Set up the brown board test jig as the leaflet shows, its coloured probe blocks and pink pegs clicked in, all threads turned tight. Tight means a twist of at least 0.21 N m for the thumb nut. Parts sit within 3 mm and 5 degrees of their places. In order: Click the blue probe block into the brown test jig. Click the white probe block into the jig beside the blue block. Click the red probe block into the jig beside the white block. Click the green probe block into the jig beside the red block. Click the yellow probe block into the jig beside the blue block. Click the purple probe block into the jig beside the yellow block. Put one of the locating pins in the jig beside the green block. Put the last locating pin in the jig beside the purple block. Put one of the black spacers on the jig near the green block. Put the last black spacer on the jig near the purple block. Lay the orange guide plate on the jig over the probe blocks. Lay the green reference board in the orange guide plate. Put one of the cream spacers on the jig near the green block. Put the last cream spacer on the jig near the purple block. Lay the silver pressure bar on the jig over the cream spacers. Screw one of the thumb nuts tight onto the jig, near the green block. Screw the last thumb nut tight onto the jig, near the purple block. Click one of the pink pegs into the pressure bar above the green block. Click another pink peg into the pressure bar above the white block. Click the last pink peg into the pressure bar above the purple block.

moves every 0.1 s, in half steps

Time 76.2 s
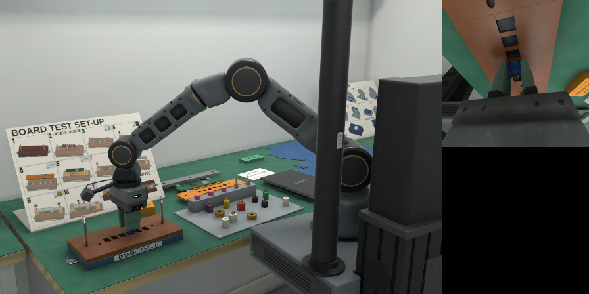C514 R441613509499600500438499579021e514520506

R500508500
R500508500
R500508500
R500508500
R501508501
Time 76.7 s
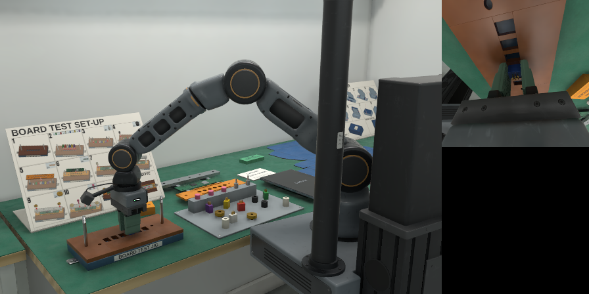C514 R441615509499600500438499579021e513521506

R501508501
R500510500
R500514500
R500518500
R500520500
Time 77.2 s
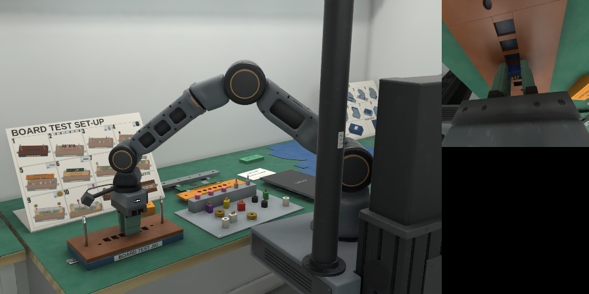C514 R441615509499600500438499579021e513521506

R499502501
R499500501
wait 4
R500500500
R500498500
R500496500
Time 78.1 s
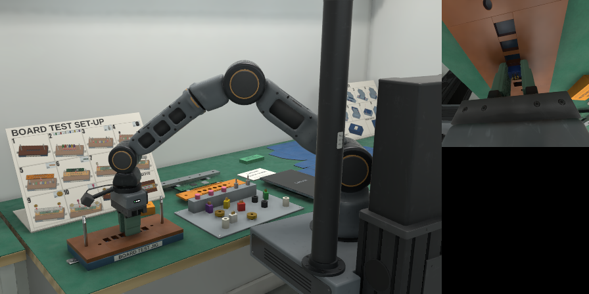C514 R441616509499600500438499579021e513521506

hold
hold
hold
R500500500
hold
hold
hold
R500498500500500500510
R500496500500500500508
R501494501
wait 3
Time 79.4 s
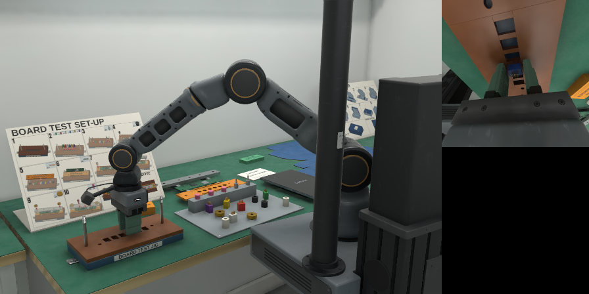C514 R441615509499600500438499579029e514521506

hold
hold
R500482500
R500460500
R508434503500506500500
R522418510500514500500
